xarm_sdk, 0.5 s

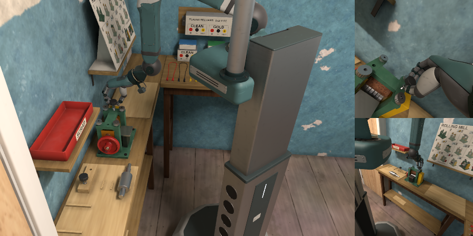R 401 372 198, 22 17 -96, 63 73 27, 25, tips 16 26 124, 24 66 125, 7 65 125. Base. Camera -622 808 890, 65 -49 -58, -59 -81 2
arm.set_servo_cartesian([401.5, 371.9, 198.3, 164.3, 2.8, 138.1])
arm.set_gripper_position(221)
arm.move_thumb(15.6, 25.7, 124.0)
arm.move_index(23.6, 65.8, 124.7)
arm.move_middle(6.7, 65.4, 125.2)
base.move(0.0, 0.0, 0.0)

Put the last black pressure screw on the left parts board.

arm.set_servo_cartesian([400.8, 373.1, 217.4, 164.0, 3.6, 138.9])
arm.set_gripper_position(89)
arm.move_thumb(17.4, 52.4, 115.0)
arm.move_index(21.8, 52.9, 120.8)
arm.move_middle(6.0, 52.5, 119.8)
